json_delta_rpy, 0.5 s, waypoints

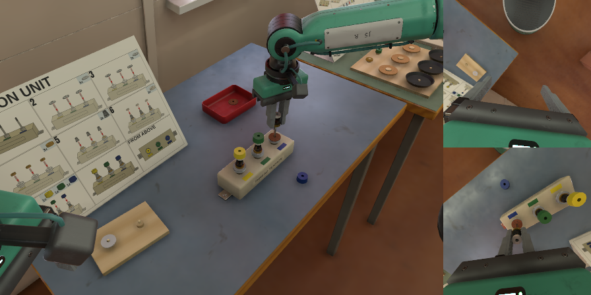R 372 -611 112, 1 -1 -100, 78 63 0, 19. L 537 -40 306, 0 0 -100, 0 100 0, 110. Base. Camera 326 34 636, 20 -70 -69, -97 -24 -3

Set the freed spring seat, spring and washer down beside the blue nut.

{"right": {"position": {"x": -80.2, "y": 23.9, "z": 21.3}, "rotation": {"roll": 0.0, "pitch": 0.1, "yaw": 0.0}, "grip": 0.10}, "left": {"position": {"x": -0.6, "y": 0.0, "z": 0.2}, "rotation": {"roll": 0.0, "pitch": -0.1, "yaw": 0.0}}, "base": {"forward": 0.0, "left": -0.1, "turn_left": 0.0}}
